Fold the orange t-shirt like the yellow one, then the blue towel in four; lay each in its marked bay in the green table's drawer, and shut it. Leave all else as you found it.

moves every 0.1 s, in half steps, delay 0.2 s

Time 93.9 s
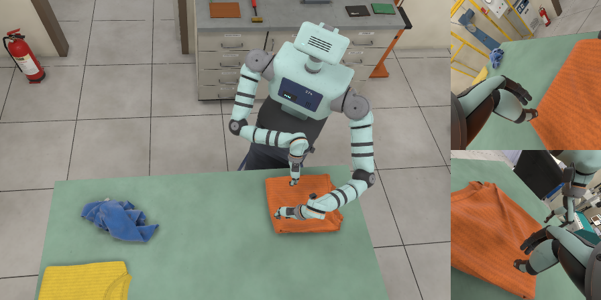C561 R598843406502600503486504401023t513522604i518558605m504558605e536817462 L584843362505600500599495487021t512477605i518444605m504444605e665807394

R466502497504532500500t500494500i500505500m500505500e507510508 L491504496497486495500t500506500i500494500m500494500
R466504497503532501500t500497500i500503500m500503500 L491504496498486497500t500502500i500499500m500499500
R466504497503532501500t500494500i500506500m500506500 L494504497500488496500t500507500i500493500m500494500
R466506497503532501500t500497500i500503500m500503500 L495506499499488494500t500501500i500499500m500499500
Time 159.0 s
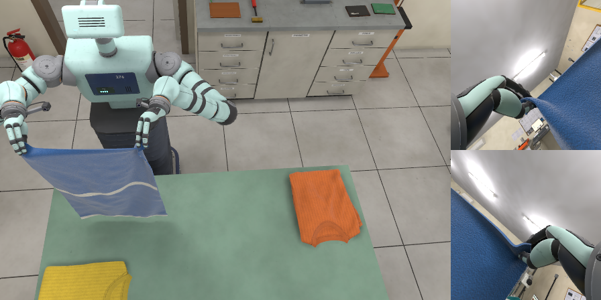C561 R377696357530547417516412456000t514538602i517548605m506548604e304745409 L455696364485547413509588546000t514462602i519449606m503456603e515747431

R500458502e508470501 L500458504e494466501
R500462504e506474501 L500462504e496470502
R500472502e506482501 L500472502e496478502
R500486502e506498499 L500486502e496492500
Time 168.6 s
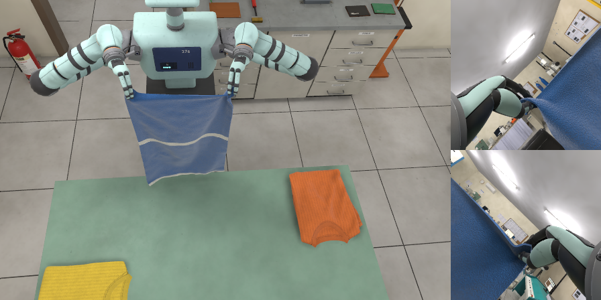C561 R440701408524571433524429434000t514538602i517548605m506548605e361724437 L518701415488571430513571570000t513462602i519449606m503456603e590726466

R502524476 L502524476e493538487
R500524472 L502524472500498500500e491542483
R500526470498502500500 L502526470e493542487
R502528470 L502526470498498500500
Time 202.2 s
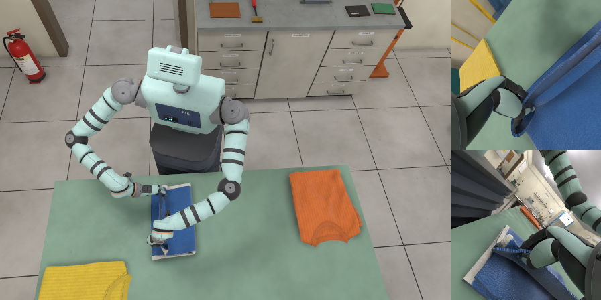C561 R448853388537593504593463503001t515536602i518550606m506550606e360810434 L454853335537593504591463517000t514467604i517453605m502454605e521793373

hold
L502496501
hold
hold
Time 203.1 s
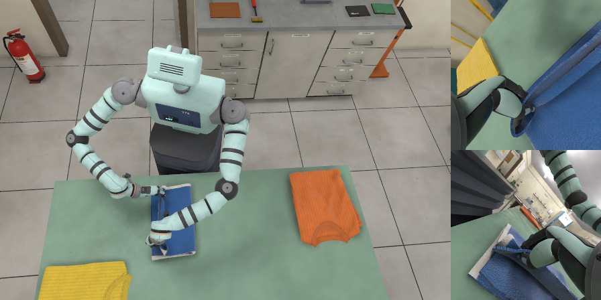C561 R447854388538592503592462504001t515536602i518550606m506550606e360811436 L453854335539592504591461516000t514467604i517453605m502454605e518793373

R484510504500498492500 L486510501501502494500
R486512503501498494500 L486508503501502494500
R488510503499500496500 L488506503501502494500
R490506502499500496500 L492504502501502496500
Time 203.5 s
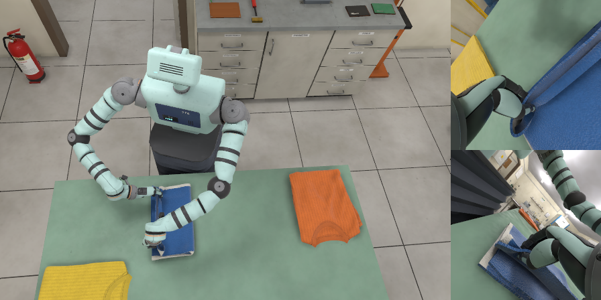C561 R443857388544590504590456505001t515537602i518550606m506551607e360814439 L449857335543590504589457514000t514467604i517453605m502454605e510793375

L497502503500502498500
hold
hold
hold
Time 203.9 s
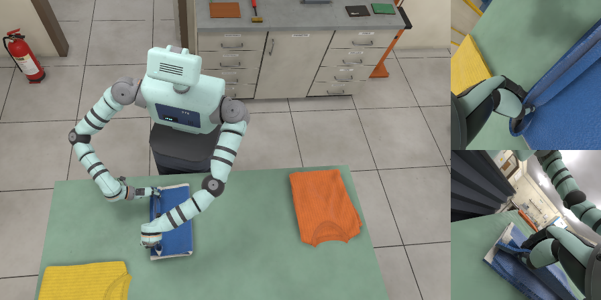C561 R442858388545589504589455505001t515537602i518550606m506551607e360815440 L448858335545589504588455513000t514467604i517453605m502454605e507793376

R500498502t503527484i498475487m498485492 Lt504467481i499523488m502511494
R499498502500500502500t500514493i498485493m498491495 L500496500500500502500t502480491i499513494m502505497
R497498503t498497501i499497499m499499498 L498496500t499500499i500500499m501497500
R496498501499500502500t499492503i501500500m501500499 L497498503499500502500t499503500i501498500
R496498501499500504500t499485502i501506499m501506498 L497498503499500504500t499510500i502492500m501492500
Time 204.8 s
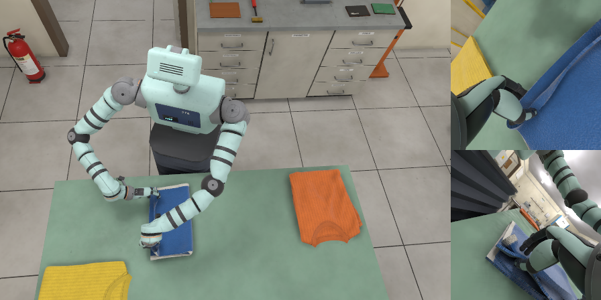C561 R440858388542591504591458505019t512523605i518554605m503554605e359814440 L446858335542591504590458513017t513476604i518446605m504446605e507794376

R497496503500500502500t500496500i500507501m500506501 L499498502500500502500t500505500i500494500m500493500
R492498500499500506500i500506500 L492498502499500506500
R487500499498500511500t500497500m500503500 L488498501498500511500
R484498500499500515500 L485498499497500515500
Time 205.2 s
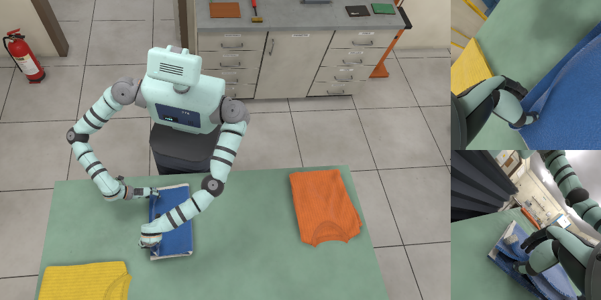C561 R439858388539592504592460505032t512517605i518562606m503561606e358812440 L445859335540592504591460513032t512483604i518438605m504438605e506794377

R482498500498500517500 L482498500498500517500
R477498499497500515500 L478498501498500517500
R473498500499500515500 L473498500499500515500
R469496499499500515500 L471496499499500515500
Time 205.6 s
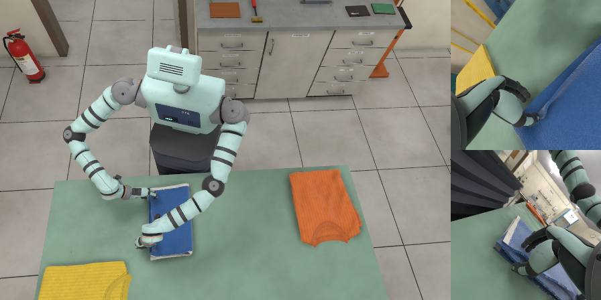C561 R434859388529596502596471505034t513516605i518563605m503563605e356808439 L440859334529596502595471514034t512484604i518437605m504437605e507796377

R469492499499500515500 L469492501497500515500
R473488500499500513500 L474488502497500513500
R480484503498500511500 L481482505498500511500
R486472510500500508500e485468499 L486472511500500508500
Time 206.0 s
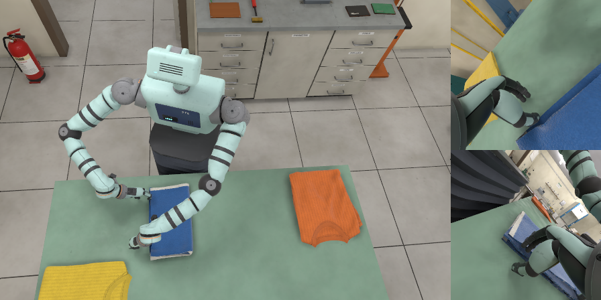C561 R426858387519598502598481505034t513516605i518563605m503563605e353803439 L432858334519598502597481514034t512484604i518437605m504437605e503797379

R490462517499500506500 L492462516499500506500
R496462517 L496460519e522484487
R500464516 L500464518
R502466516 L504466518
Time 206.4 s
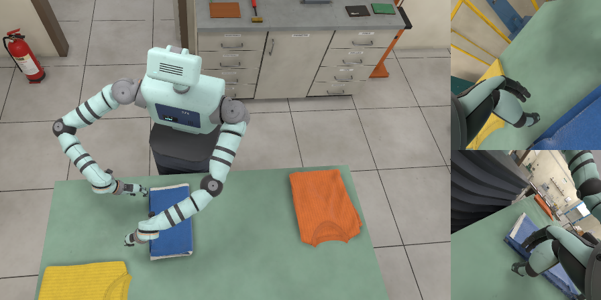C561 R423851390514599500599486505034t513516605i518563605m503563605e349796440 L429851336514599501598486514034t512484604i518437605m504437605e507795376

R504468518 L506466517
R508470517 L506470517
R510470516 L508472517
R510474516 L510472518
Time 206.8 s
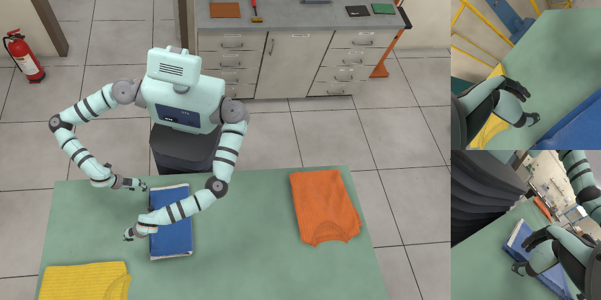C561 R424845393514599501599486505034t513516605i518563605m503563605e347792442 L430845340514599501598486514034t512484604i518437605m504437605e511792374

R510476516 L512474516
R511478514 L511478514
R511482512 L513482511
R508490506 L508490508
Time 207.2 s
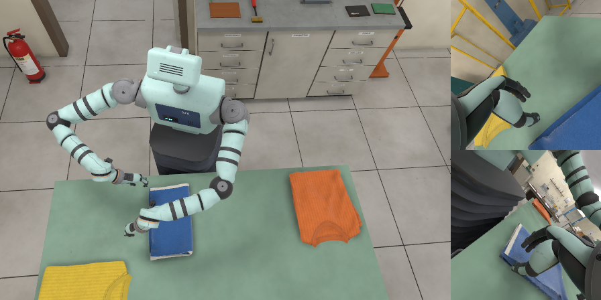C561 R426840396514599501599486505034t513516605i518563605m503563605e346789443 L432840343514599501598486514034t512484604i518437605m504437605e515790373

hold
hold
L502496501
hold
hold
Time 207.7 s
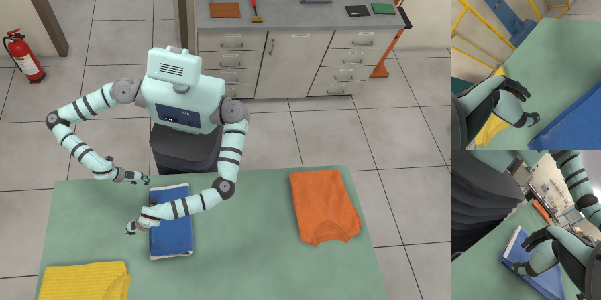C561 R426839397514599501599486505034t513516605i518563605m503563605e346789443 L432839344514599501598486514034t512484604i518437605m504437605e517789372

R505496503
R507496503 L504496501
hold
hold
hold
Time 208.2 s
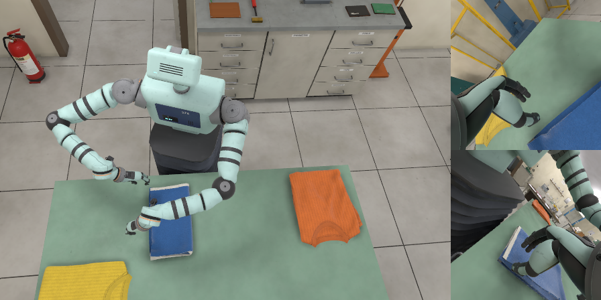C561 R427839397514599501599486505034t513516605i518563605m503563605e346789442 L433839344514599501598486514034t512484604i518437605m504437605e517789372

B498500501
B493499503
B485498506
B476498509
B468497512
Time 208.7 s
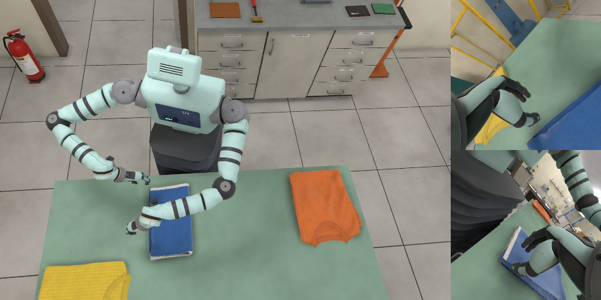C561 R427839398514599501599486506034t513516605i518563605m503563605e346789445 L434839345514599502598486515034t512484604i518437605m504437605e518789376

B461495514
B454494517
B448494519
B443494521
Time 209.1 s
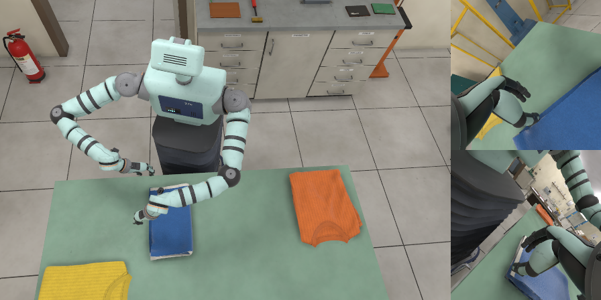C561 R432839413514599502599486510034t513516605i518563605m503563605e349789456 L441839359514599502597486519034t512484604i518437605m504437605e524789395

B439493523
B436492524
B433492525
B432492525
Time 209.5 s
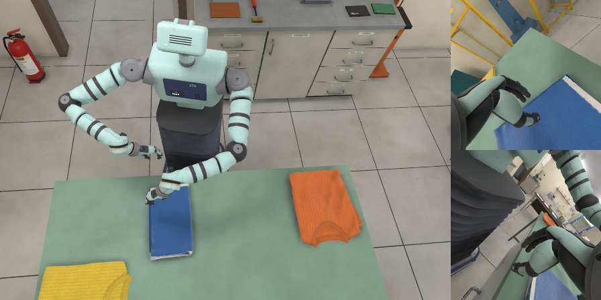C561 R439839436514599503598486517034t513516605i518563605m503563605e353789474 L451839383514599503596486525034t512484604i518437605m504437605e532789426

B432491525
B433491525
B435492524
B438493523
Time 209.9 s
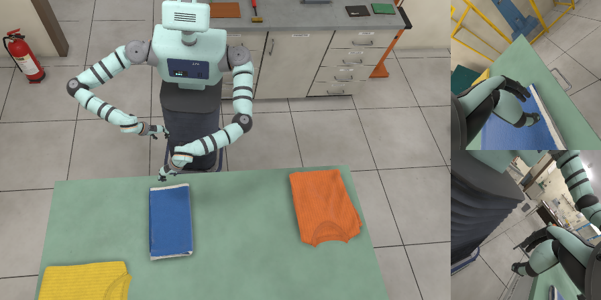C561 R444839464514599503596486524034t513516605i518563605m503563605e356789495 L460839413514599504593486533034t512484604i518437605m504437605e538789461

R502498500 B442493522
B446494520
B452494518
B459495516
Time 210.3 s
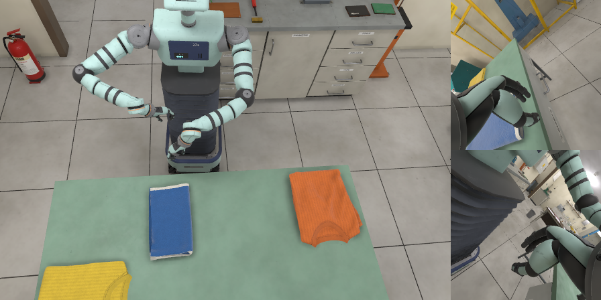C561 R448839489513599504594486531034t513516605i518563605m503563605e358789513 L467839439513599505591486539034t512484604i518437605m504437605e541789492

B466496513
B473497510
B480498507
B489499504
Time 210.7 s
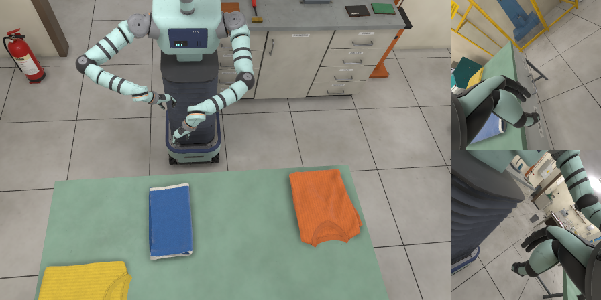C561 R449839505513599505593486535034t513516605i518563605m503563605e358789524 L470839456513599505589486543034t512484604i518437605m504437605e542789511

hold
hold
hold
R502504504e500512500 L502504504e500512500
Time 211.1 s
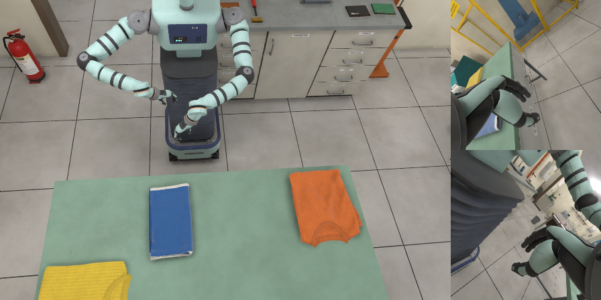C561 R449839509513599505592486536034t513516605i518563605m503563605e358789526 L471839460513599506589486544034t512484604i518437605m504437605e542789514

R501518508e500534500 L501518508e500534498
R501532506500500500500e500552496 L501534506e501552494
R502544500e501560494 L502546500502500500500e501562492
R502548498502500500500e501560494 L502550498e503560490
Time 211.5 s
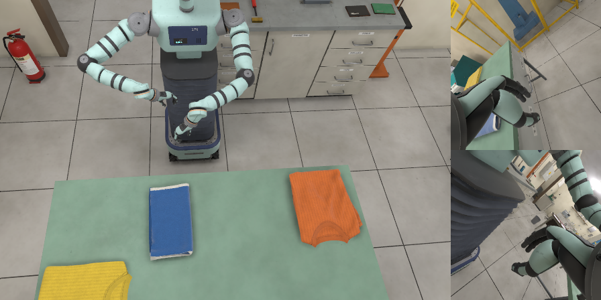C561 R449842509513599505592486536034t513516605i518563605m503563605e358796526 L471843460513599506589486544034t512484604i518437605m504437605e542796513

R502540500e499550492 L502540500e507552489
R502538502e497546492 L502536502e507550489
R502536504e497548492 L502536504e507550489
R502534504e497546492 L502532504e507548487
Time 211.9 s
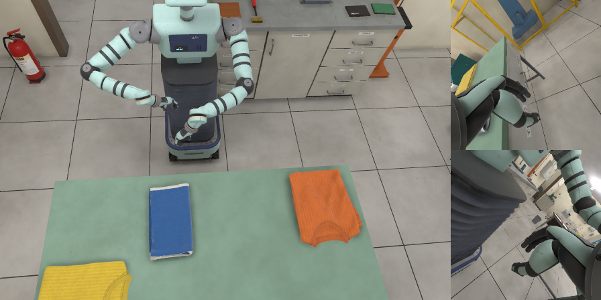C561 R449853509513599507592485536034t513516605i518563605m503563605e357808525 L471854460513599507589485544034t512484604i518437605m504437605e544808511

R502534502e497544490 L502530502e507546485
R502530500e497544490 L502530502e509544485
R502520502498500500500e495538488 L500520502498500500500e512538483
Re497522492 L502502504e507520487
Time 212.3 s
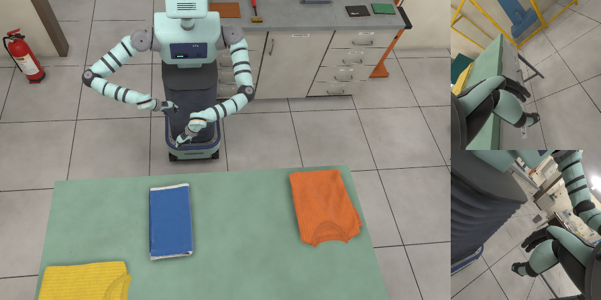C561 R449862509513599506592485536034t513516605i518563605m503563605e356818523 L471862460513599507589485544034t512484604i518437605m504437605e546819508

L502494504
hold
hold
hold
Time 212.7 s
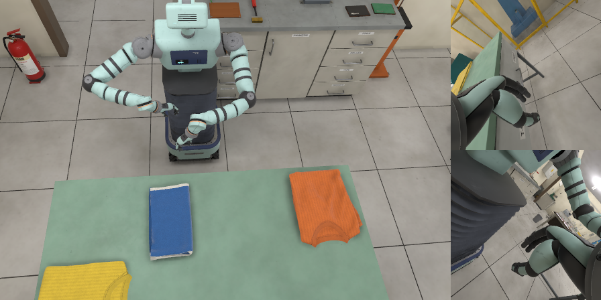C561 R449863509513599505592486536034t513516605i518563605m503563605e355820522 L471863460513599506588486544034t512484604i518437605m504437605e548821506

R494500499498506498500 L510498503498496502500
R488498499496514496500 L516494503496494504500t500501500
R486498501497518494500 L520492506496492504500
R484500501499520494500 L521492508496490504500
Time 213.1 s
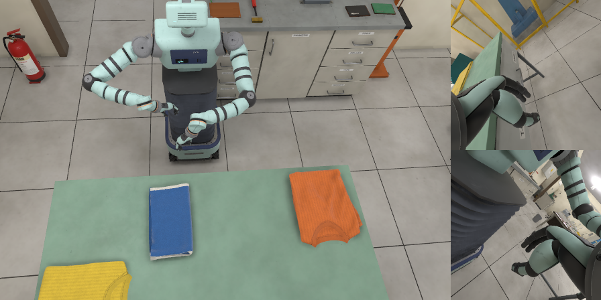C561 R448864509515599504593485533034t513516605i518563605m503563605e353819525 L472863460512599505588487546034t512484604i518437605m504437605e550821507

R482500496497522492500 L524492506495488506500
R481500492497522492500 L526490504494488505500i499499500m500499500
R481502490497524492500 L528490504494488503500
R479504488495526490500i500499500m500499500 L530490505494488505500t500501500
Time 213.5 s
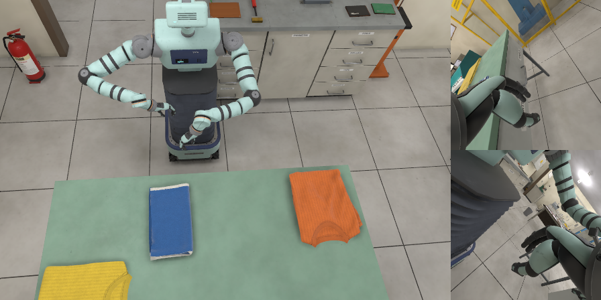C561 R444864508521598499596480518034t513516605i518563605m503563605e347817533 L477862461509600502584492554035t512484604i518437605m504437605e557822510

R477504484495528490500 L530488507494486505500
R477504482495530490500 L531488509494484505500i500499500
R478504478495532488500t500501500 L534488507491484507500
R478506474495532488500 L534488507491484507500t501501500m500499500
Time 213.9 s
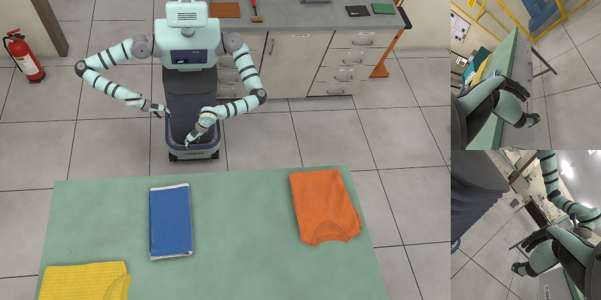C561 R439865504527596491596472499033t513516605i518562605m503562605e343814542 L483860462505600497578498562036t512485604i517436605m504436605e564822513

R478508472495532490500 L536488507494484505500
R479508468495534488500t500501500m500499500 L538488507492484505500i500499500
R477508464495536488500 L536488507491484507500
R479510462495534488500 L536488507491482507500t500501500m500499500
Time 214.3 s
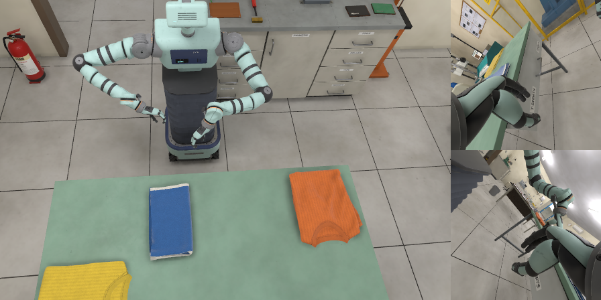C561 R434867497533592480590463476033t513517605i518562605m503562605e341813548 L491857462501600491570506572037t513486604i517436605m504435605e572823518

R482512458493534487500 L538486507491482507500
R480514454493536487500i500499500 L538486507491482507500t500502500i500499500
R478514452493538487500 L538488507492482505500
R480514452493538487500i500501500 L538488507492482505500m500499500
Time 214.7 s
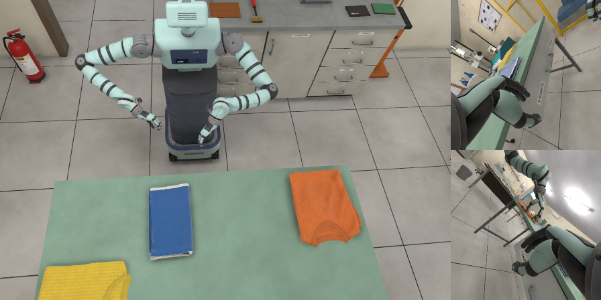C561 R430869487535588468576453456032t513517605i518562605m503561605e342827557 L498855463497599484558515580039t513486604i517435605m504435605e579825525

R482516450495538488500i500499500 L536488507491482507500
R482516450495536490500 L536488507489484507500i500499500
R484516450495536490500i500499500 L536488507492484505500
R486516451495534490500 L534488507492484505500t500501500m500499500
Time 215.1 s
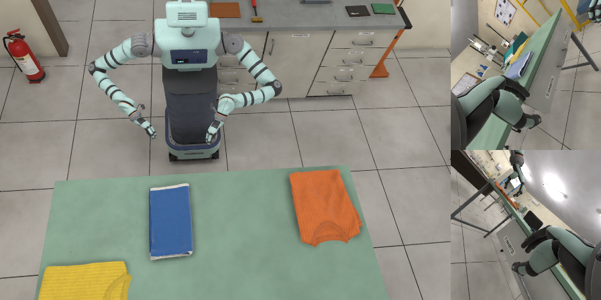C561 R425873475534583455556444439031t513517605i518561605m503561605e353849567 L506853464494597476546524586041t513487604i517434605m504434605e585826531

R486518451491532491500 L532488507491484507500
R488518449489532493500 L530488507492484505500i500499500
R491522443488530495500 L530490505494486505500
R493528437486528497500 L528492506494486505500
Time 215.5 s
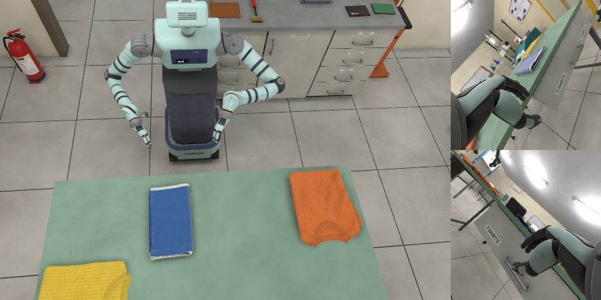C561 R421877464528578443535437431031t513517605i518561605m503561605e371865570 L514850465493595469534532589042t513488604i517433605m504433605e589827537

R496532435486526497500 L526490506494486505500
R498532436488524497500 L524490506494488503500t500501500i500499500m500499500
R497530438488522497500 L522490504494490503500
R499528442488520497500 L520492504494490503500
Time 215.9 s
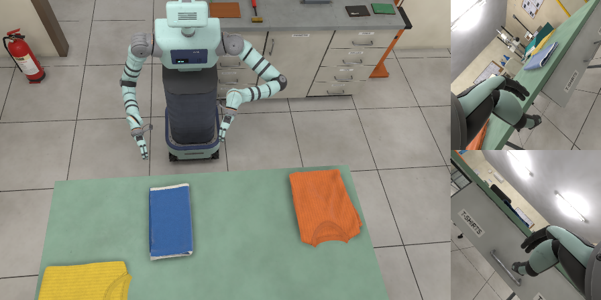C561 R419884449518571432519430432031t513517605i518561605m503561605e389874564 L520848466493593463523537590043t513488604i517433605m504433605e592828542

R501526446490518499500 L518492506496490504500
R500522454494516499500 L514492505496492502500
R502512474496510500500 L508494503
L502496502
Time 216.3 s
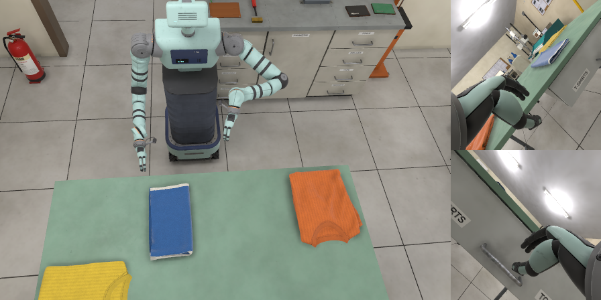C561 R418891436509565425508424435031t513517605i518561605m503561605e403876555 L524847467493591459515541590044t513489604i517432605m503432605e594829545

hold
hold
R500496500
hold
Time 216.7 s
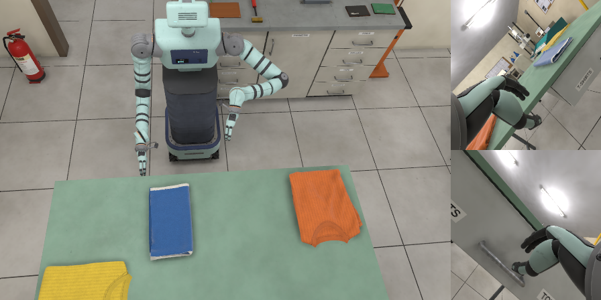C561 R418892434507564424506423436031t513517605i518561605m503561605e405876555 L525847467494591458514542590044t513489604i517432605m503432605e594829545

L498498502
R498496502 L496498502
hold
hold
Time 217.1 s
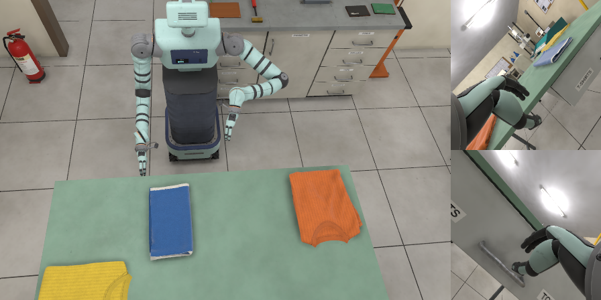C561 R418892434507564424506423436031t513517605i518561605m503561605e405876554 L525847467494591458514542590044t513489604i517432605m503432605e593829545

hold
R500506496
R501514492
R499518488
R499522484
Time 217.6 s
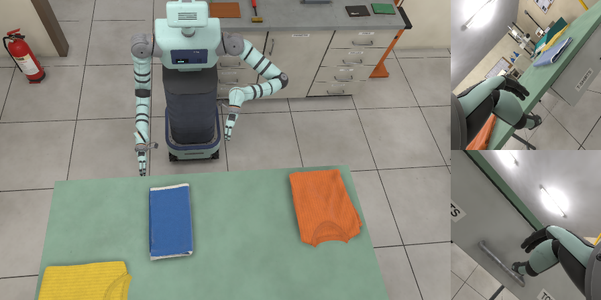C561 R418893433507564424506423436031t513517605i518561605m503561605e405875553 L525847467494591458514542590044t513489604i517432605m503432605e593829545

R502524482
R502522482
R502520480
R502518478
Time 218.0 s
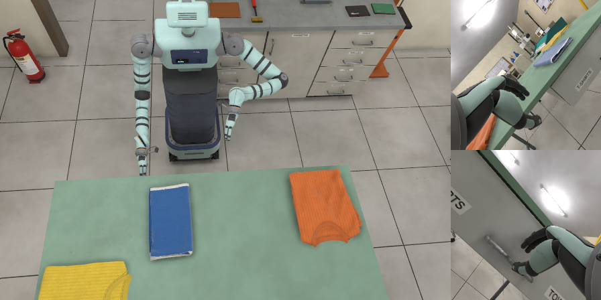C561 R418899429507564423506423436031t513517605i518561605m503561605e405874548 L525847467494591458514542590044t513489604i517432605m503432605e593829545

R502514482
R499510486
hold
R500498500
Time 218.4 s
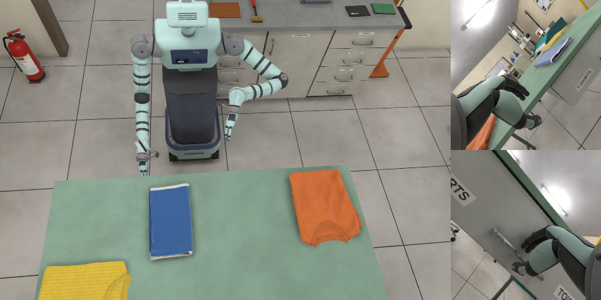C561 R419903424507564423506423436031t513517605i518561605m503561605e405872542 L525847467494591458514542590044t513489604i517432605m503432605e593829545

Rt500503500i500498500m500497500
Rt500505500i500496500m500495500
Rt500505500m500495500
Rt500505500i500496500m500495500
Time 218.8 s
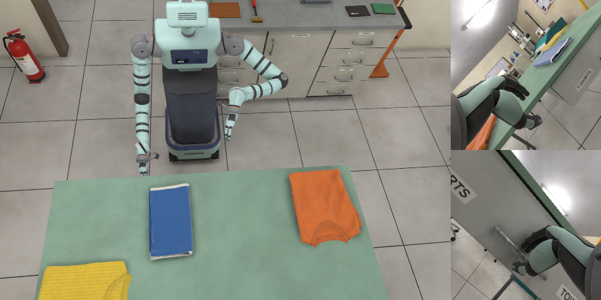C561 R419904424507564424506423436027t513519605i518559605m504559605e405872541 L525847467494591458514542590044t513489604i517432605m503432605e593829545

Rt500505500i500496500m500495500
Rt500504500i500496500m500495500
Rt500505500i500496500m500494500
Rt500505500i500496500m500494500
